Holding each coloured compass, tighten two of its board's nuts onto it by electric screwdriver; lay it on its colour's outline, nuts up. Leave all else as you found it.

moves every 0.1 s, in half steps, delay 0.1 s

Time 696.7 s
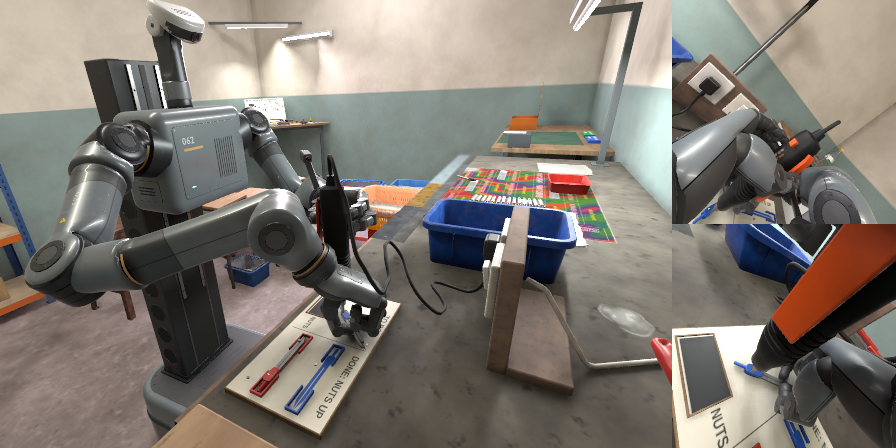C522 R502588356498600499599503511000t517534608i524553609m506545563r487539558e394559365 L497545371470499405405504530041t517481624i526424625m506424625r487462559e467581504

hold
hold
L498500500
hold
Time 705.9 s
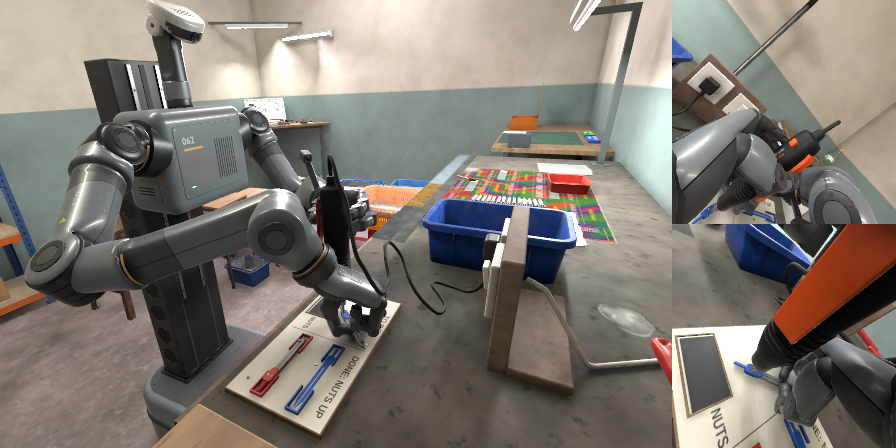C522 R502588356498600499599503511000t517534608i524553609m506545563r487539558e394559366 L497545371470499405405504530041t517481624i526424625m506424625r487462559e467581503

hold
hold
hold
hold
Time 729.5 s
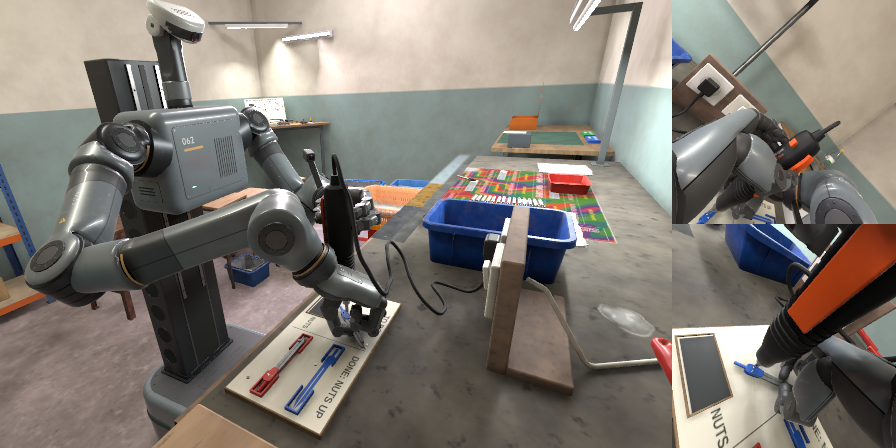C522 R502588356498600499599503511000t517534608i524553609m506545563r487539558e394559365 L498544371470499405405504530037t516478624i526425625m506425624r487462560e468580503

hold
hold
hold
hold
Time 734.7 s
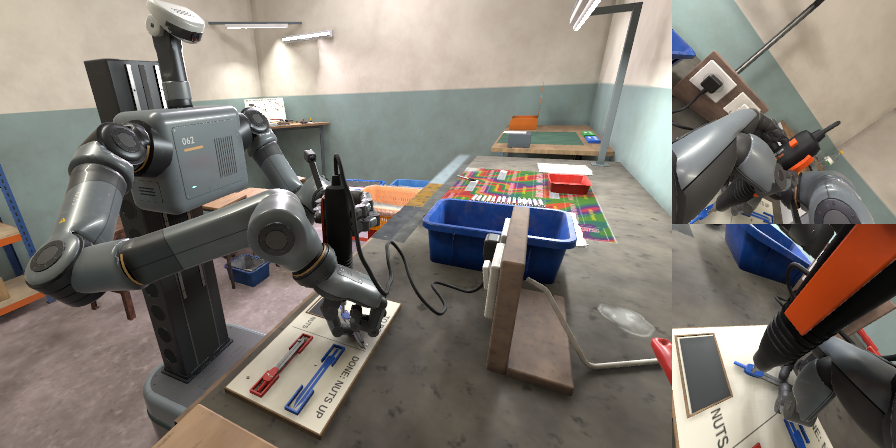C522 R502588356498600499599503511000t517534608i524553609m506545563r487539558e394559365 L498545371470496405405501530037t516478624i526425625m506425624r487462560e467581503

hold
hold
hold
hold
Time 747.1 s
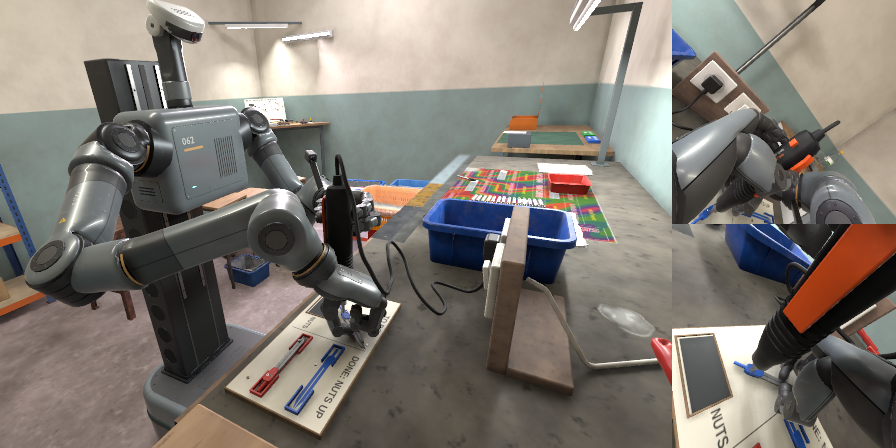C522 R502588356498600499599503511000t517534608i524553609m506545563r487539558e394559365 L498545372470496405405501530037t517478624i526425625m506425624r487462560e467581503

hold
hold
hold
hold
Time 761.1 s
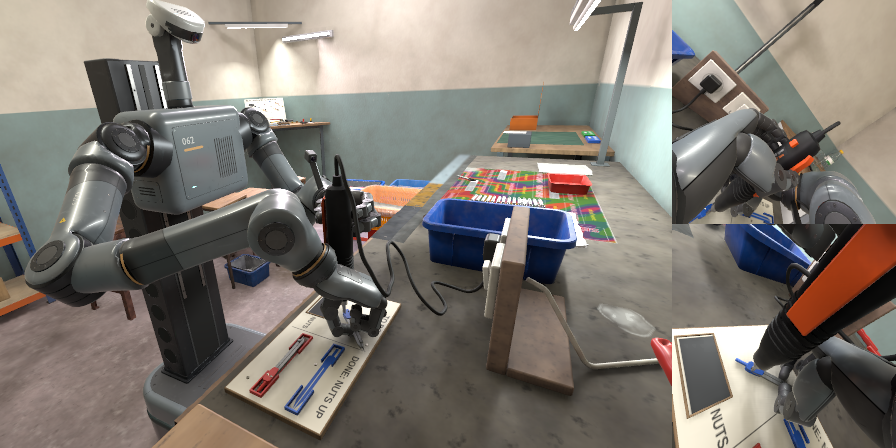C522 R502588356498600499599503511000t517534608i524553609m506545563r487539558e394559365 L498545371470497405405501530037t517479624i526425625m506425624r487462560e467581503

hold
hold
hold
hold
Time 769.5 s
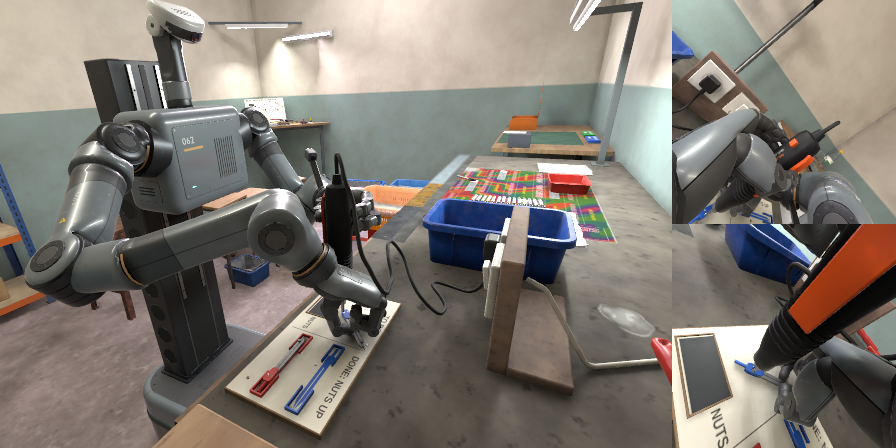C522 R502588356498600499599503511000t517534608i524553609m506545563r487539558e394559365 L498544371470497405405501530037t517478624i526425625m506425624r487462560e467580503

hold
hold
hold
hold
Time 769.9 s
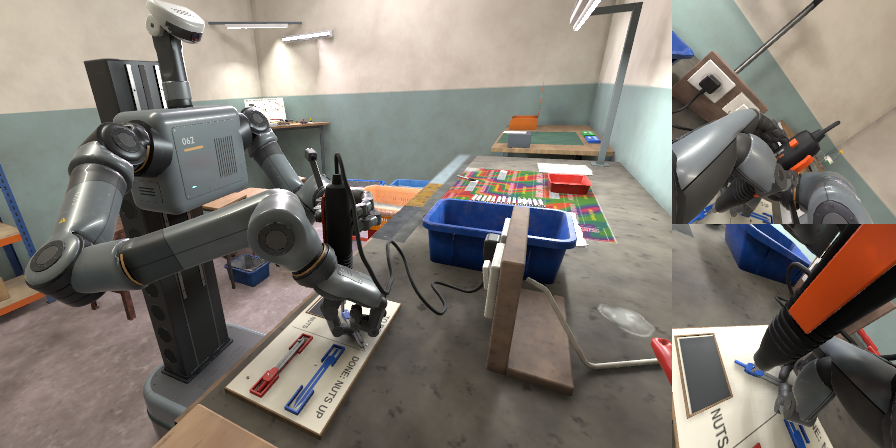C522 R502588356498600499599503511000t517534608i524553609m506545563r487539558e394559365 L498544371470497405405501530037t517478624i526425625m506425624r487462560e467580503

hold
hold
L502498500
hold
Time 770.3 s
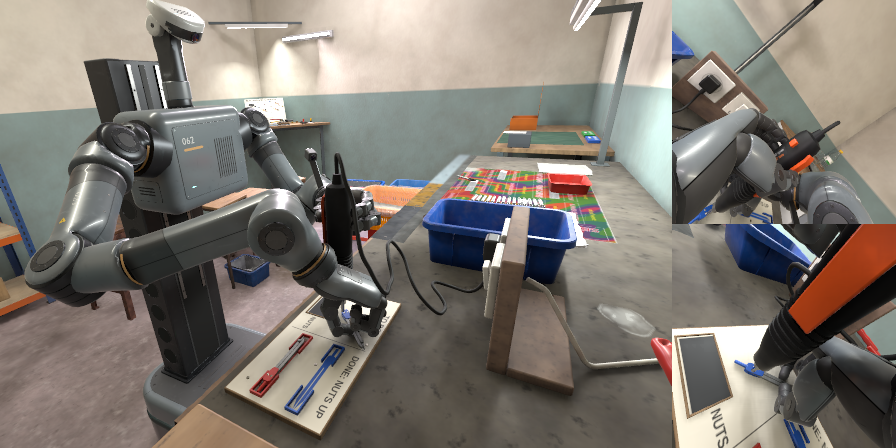C522 R502588356498600499599502511000t517534608i524553609m506545563r487539558e394559365 L498544371470497405405501530037t517478624i526425625m506425624r487462560e467580503

L502500502
hold
hold
hold
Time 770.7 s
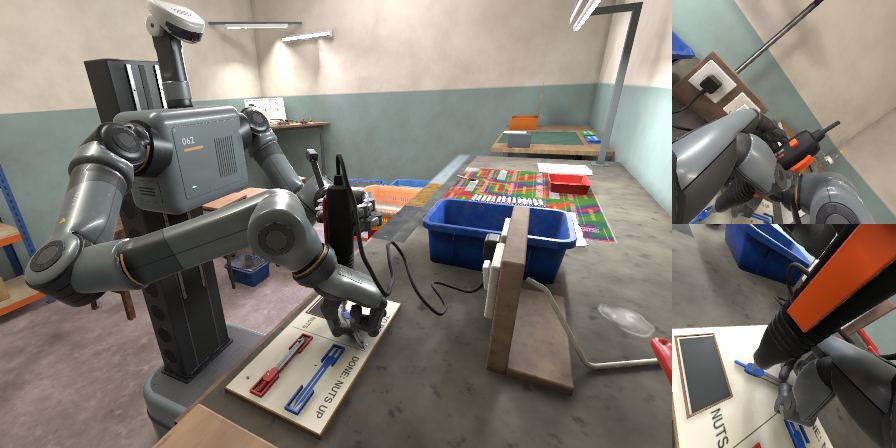C522 R502588356498600499599503511000t517534608i524553609m506545563r487539558e394559365 L499544371470497405405501530037t517478624i526425625m506425624r487462560e467580503

hold
hold
hold
hold
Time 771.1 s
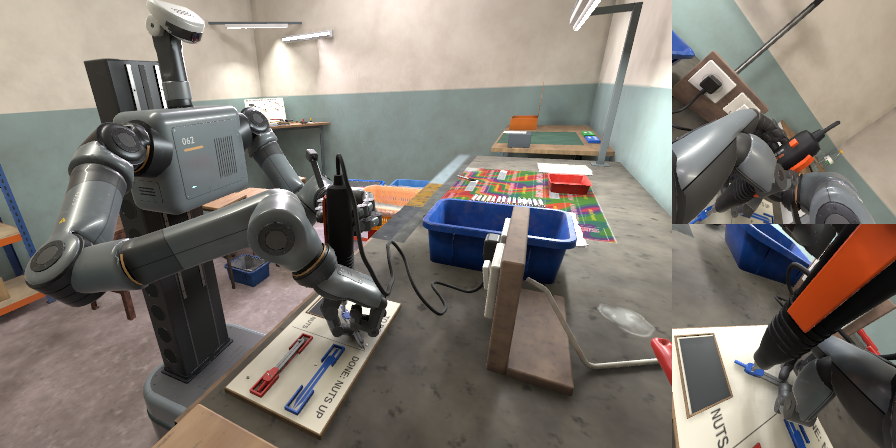C522 R502588356498600499599503511000t517534608i524553609m506545563r487539558e394559365 L499544371470497405405501530037t517478624i526425625m506425624r487462560e467580503

hold
hold
hold
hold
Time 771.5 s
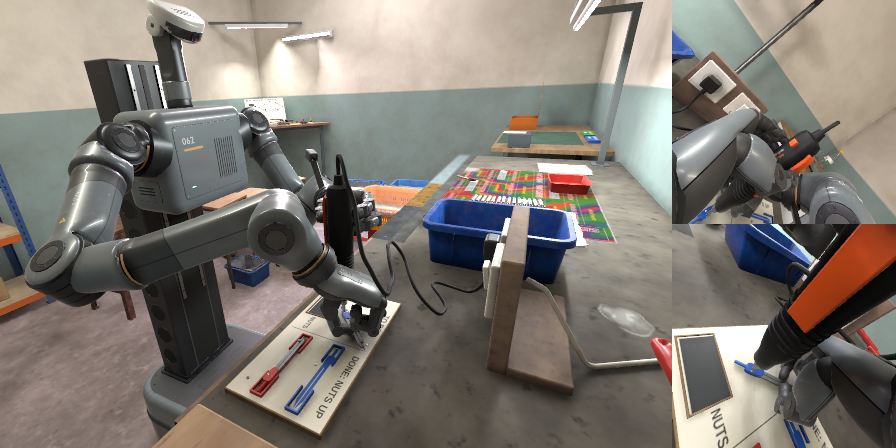C522 R502588356498600499599503511000t517534608i524553609m506545563r487539558e394559365 L499544371470497405405501530037t517478624i526425625m506425624r487462560e467580503

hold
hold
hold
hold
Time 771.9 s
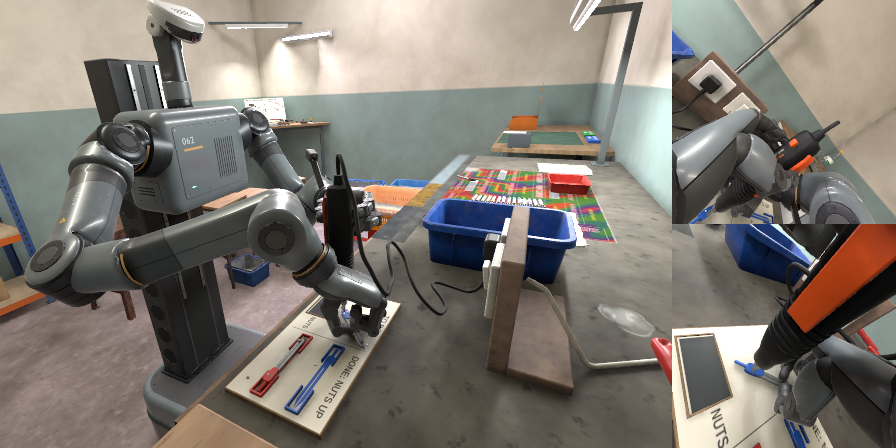C522 R502588356498600499599503511000t517534608i524553609m506545563r487539558e394559365 L499544371470497405405501530037t517478624i526425625m506425624r487462560e467580503

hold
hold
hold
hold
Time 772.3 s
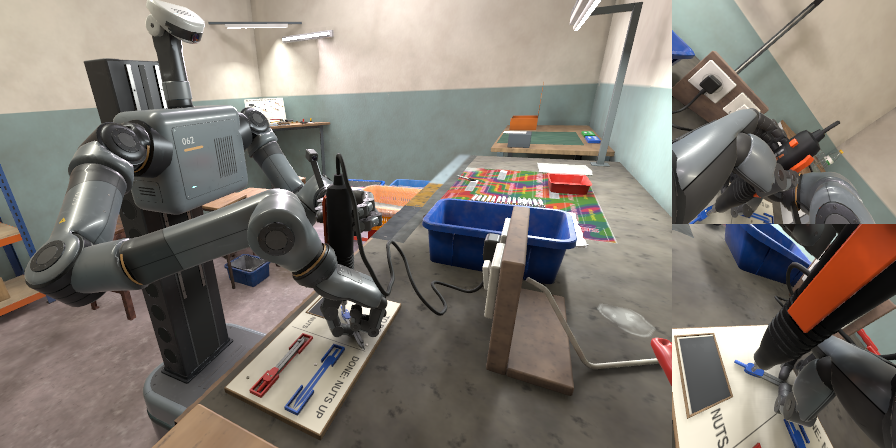C522 R502588356498600499599502511000t517534608i524553609m506545563r487539558e394559365 L499544371470497405405501530037t517478624i526425625m506425624r487462560e467580503

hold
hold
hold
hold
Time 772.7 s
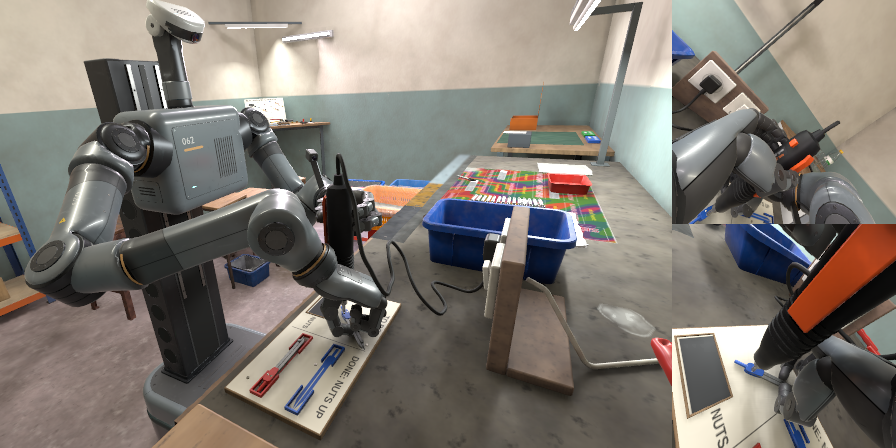C522 R502588356498600499599503511000t517534608i524553609m506545563r487539558e394559365 L499544371470497405405501530037t517478624i526425625m506425624r487462560e467580503

L500498500
hold
L498498500
L498498500
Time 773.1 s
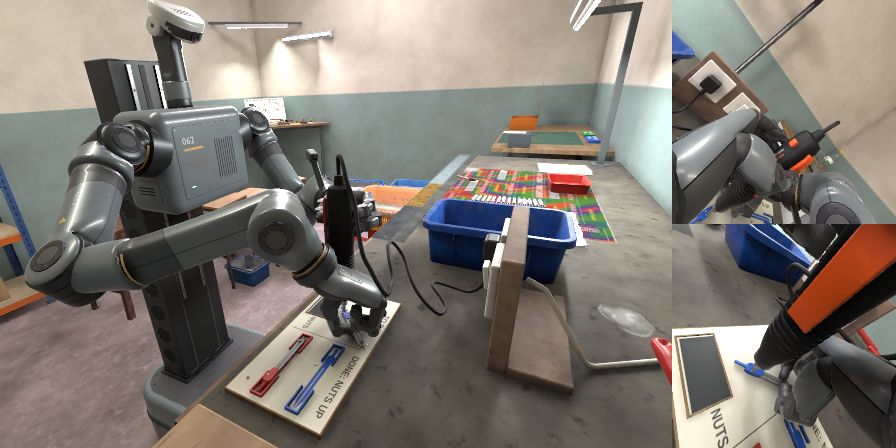C522 R502588356498600499599503511000t517534608i524553609m506545563r487539558e394559365 L499544371470497405405501530037t517478624i526425625m506425624r487462560e467580503

hold
L500500500
hold
hold
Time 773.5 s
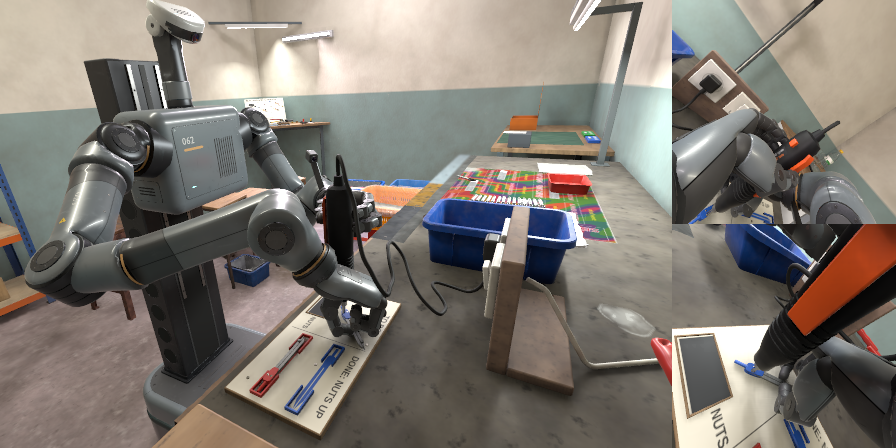C522 R502588356498600499599503511000t517534608i524553609m506545563r487539558e394559365 L499545371470497405405501530037t517478624i526425625m506425624r487462560e467581503

hold
hold
L500500502
hold
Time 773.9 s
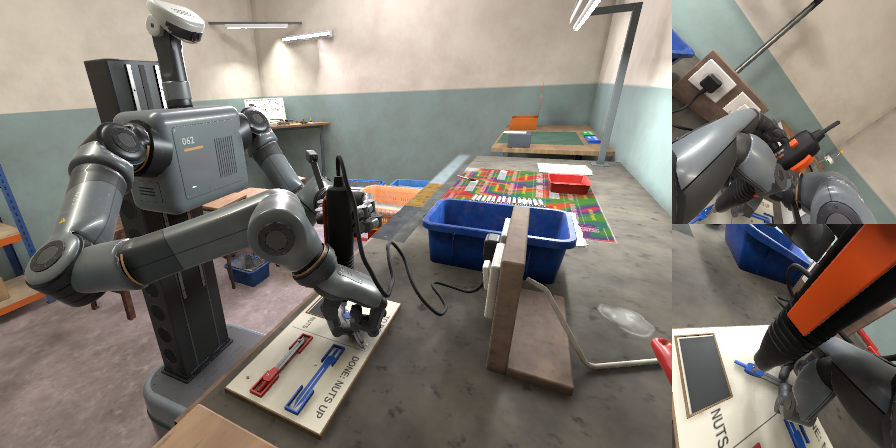C522 R502588356498600499599503511000t517534608i524553609m506545563r487539558e394559365 L499545371470497405405501530037t517478624i526425625m506425624r487462560e467581503

hold
L498498500
hold
hold
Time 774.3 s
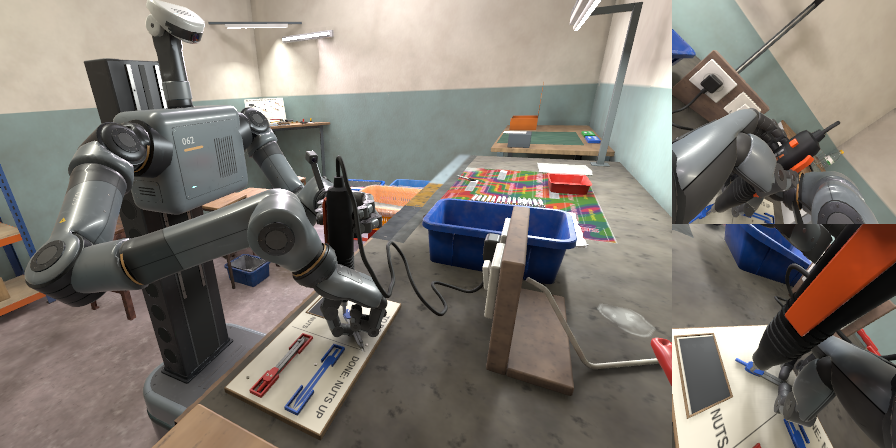C522 R502588356498600499599503511000t517534608i524553609m506545563r487539558e394559365 L499545371470497405405501530037t517479624i526425625m506425624r487462560e467581503

L500500500
hold
L500498500
R500500500
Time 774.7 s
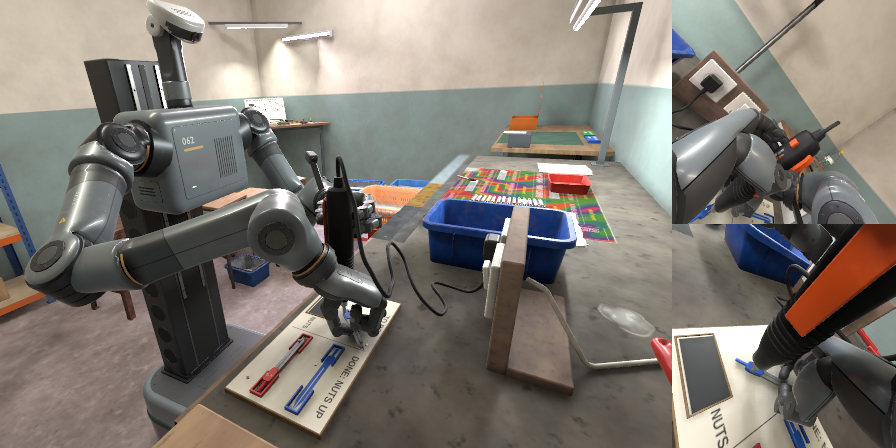C522 R502588356498600499599502511000t517534608i524553609m506545563r487539558e394559365 L499545371470497405405501530037t517479624i526425625m506425624r487462560e467581502

hold
hold
hold
hold
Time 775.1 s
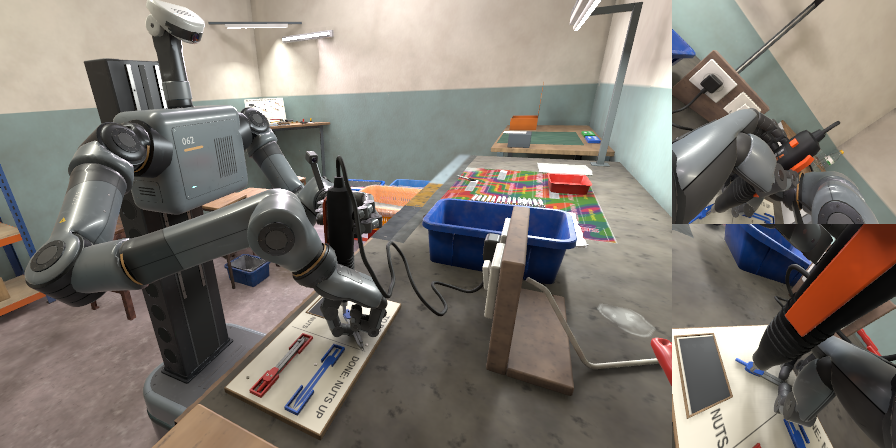C522 R502588356498600499599503511000t517534608i524553609m506545563r487539558e394559365 L499545371470497405405501530037t517479624i526425625m506425624r487462560e467581502

hold
hold
hold
hold
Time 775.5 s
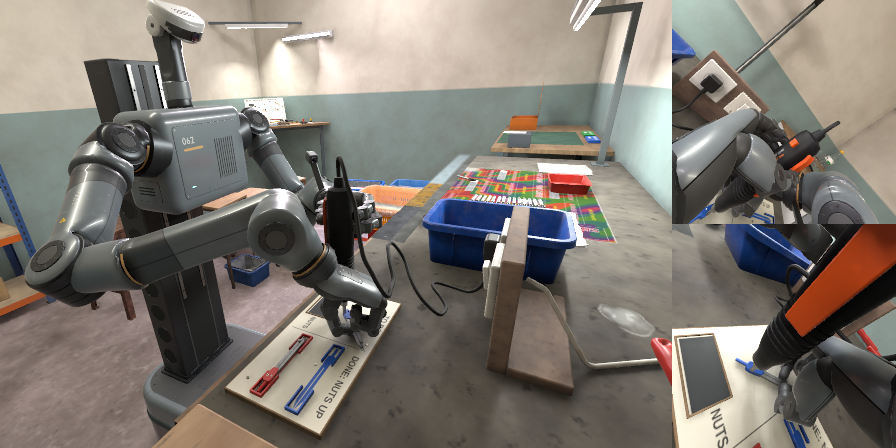C522 R502588356498600499599503511000t517534608i524553609m506545563r487539558e394559365 L499545371470497405405501530037t517479624i526425625m506425624r487462560e467581502

hold
hold
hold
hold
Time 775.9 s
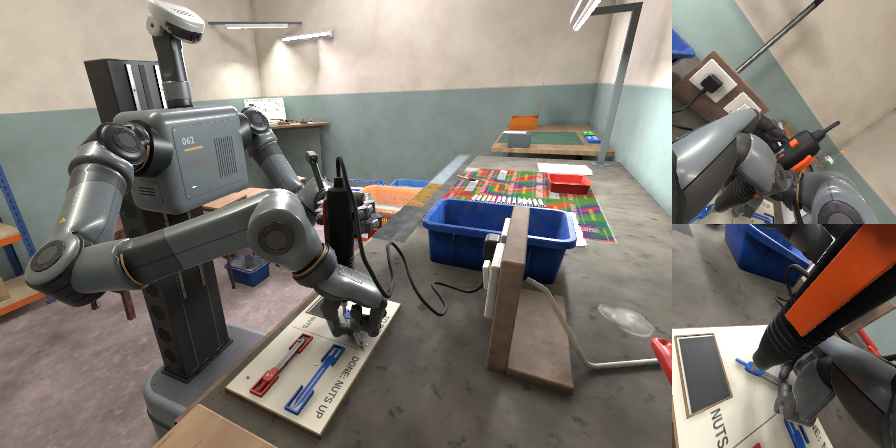C522 R502588356498600499599502511000t517534608i524553609m506545563r487539558e394559365 L499545371470497405405501530037t517479624i526425625m506425624r487462560e467581502

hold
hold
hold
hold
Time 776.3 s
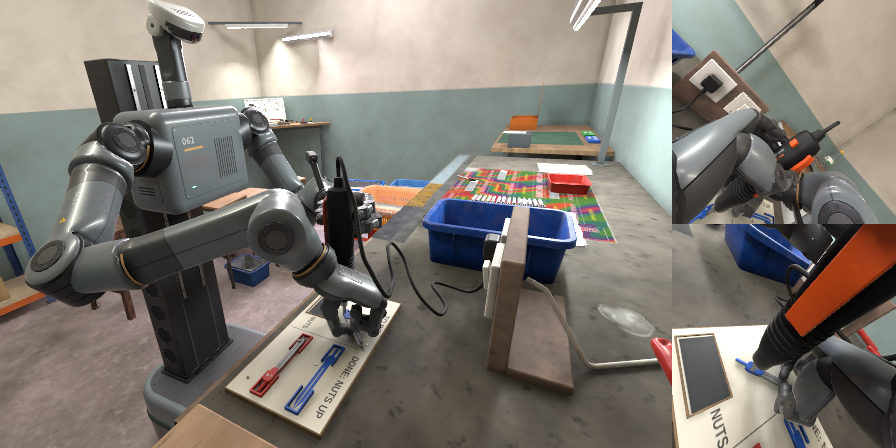C522 R502588356498600499599502511000t517534608i524553609m506545563r487539558e394559365 L499545371470497405405501530037t517479624i526425625m506425624r487462560e467581502

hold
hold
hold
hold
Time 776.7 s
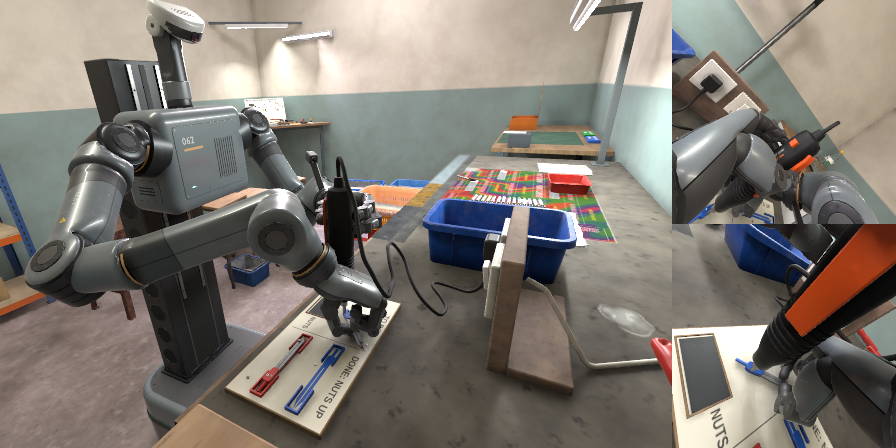C522 R502588356498600499599502511000t517534608i524553609m506545563r487539558e394559365 L499545371470497405405501530037t517479624i526425625m506425624r487462560e467581502

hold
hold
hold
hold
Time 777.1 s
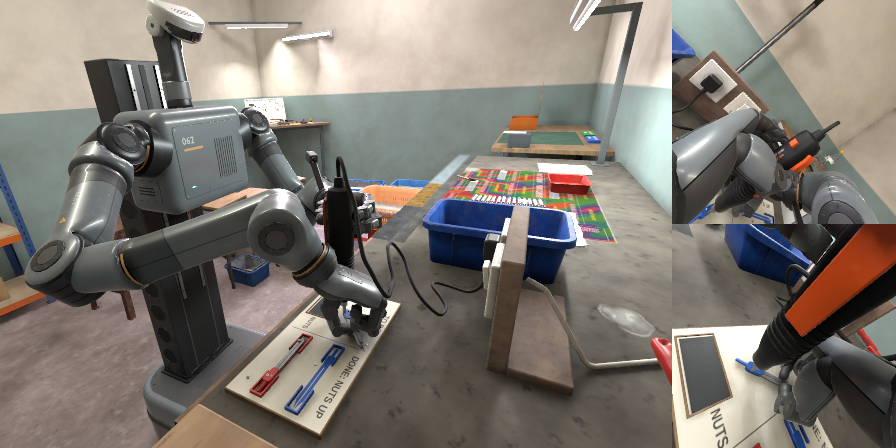C522 R502588356498600499599502511000t517534608i524553609m506545563r487539558e394559365 L499545371470497405405501530037t517479624i526425625m506425624r487462560e467581502

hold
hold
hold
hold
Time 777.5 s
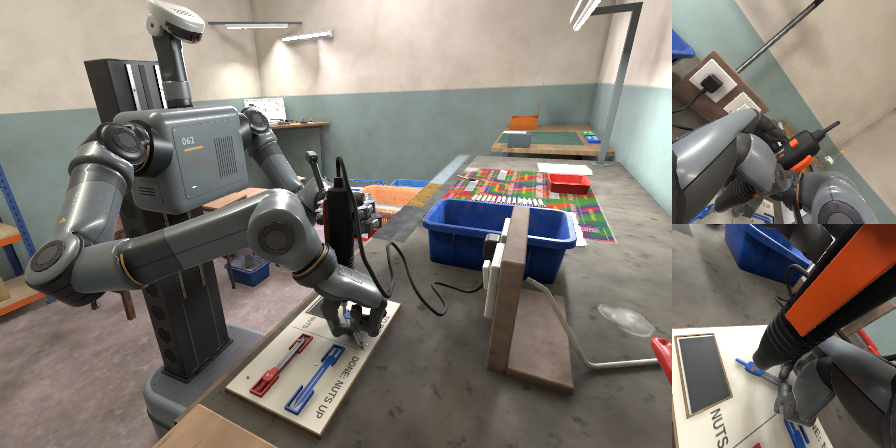C522 R502588356498600499599502511000t517534608i524553609m506545563r487539558e394559365 L499545371470497405405501530037t517479624i526425625m506425624r487462560e467581502

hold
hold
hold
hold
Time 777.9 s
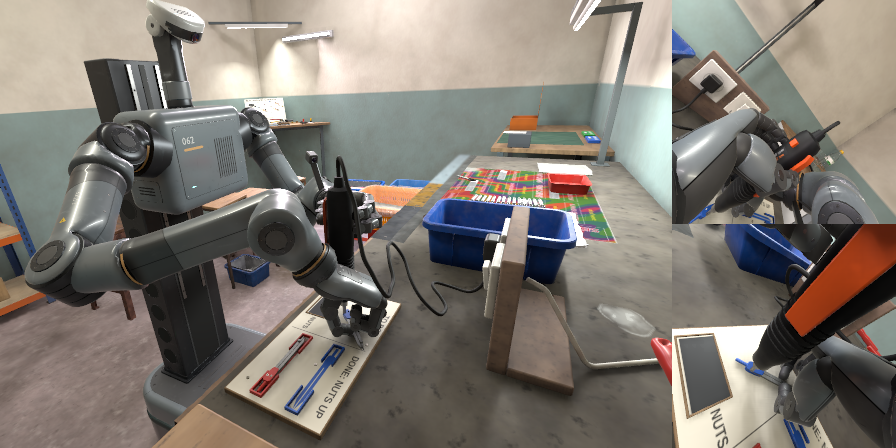C522 R502588356498600499599502511000t517534608i524553609m506545563r487539558e394559365 L499545371470497405405501530037t517479624i526425625m506425624r487462560e467581502

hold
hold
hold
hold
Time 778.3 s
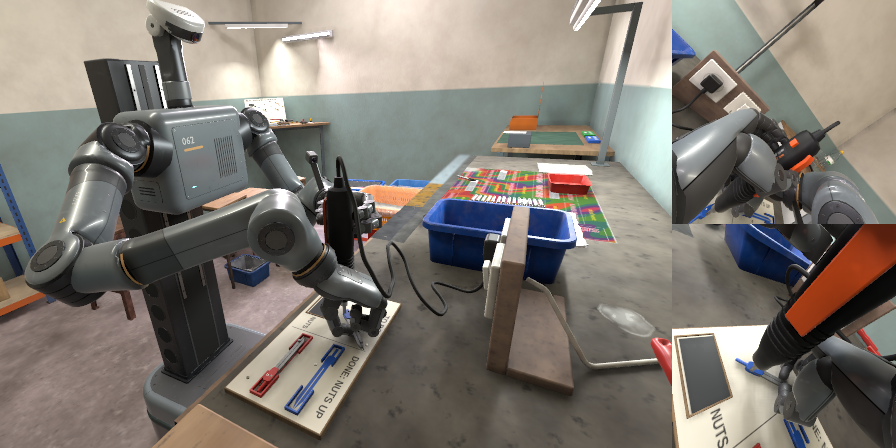C522 R502588356498600499599502511000t517534608i524553609m506545563r487539558e394559365 L499545371470497405405501530037t517479624i526425625m506425624r487462560e467581502

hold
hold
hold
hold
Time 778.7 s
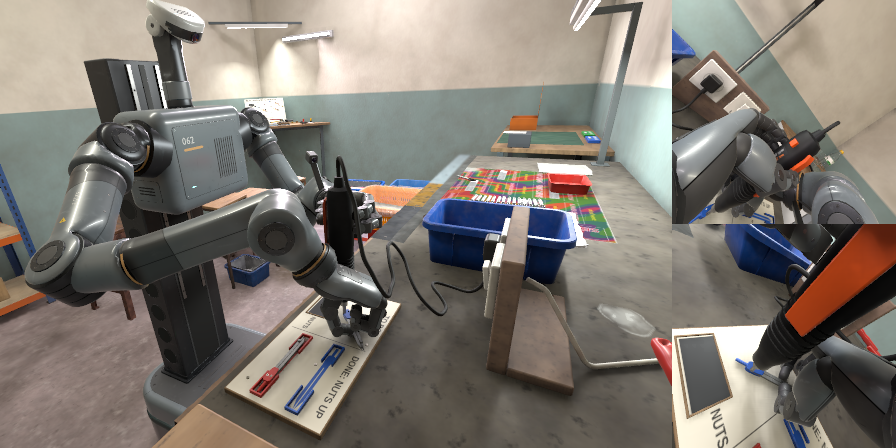C522 R502588356498600499599502511000t517534608i524553609m506545563r487539558e394559365 L499545371470497405405501530037t517479624i526425625m506425624r487462560e467581502

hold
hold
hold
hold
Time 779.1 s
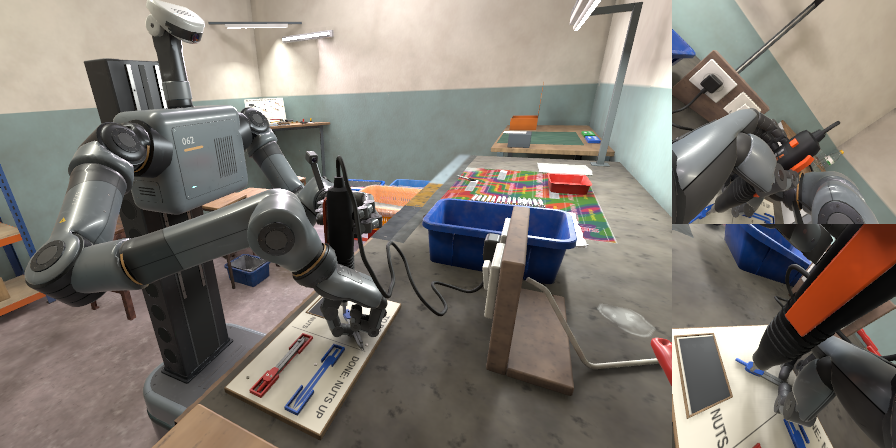C522 R502588356498600499599502511000t517534608i524553609m506545563r487539558e394559365 L499545371470497405405501530037t517479624i526425625m506425624r487462560e467581502

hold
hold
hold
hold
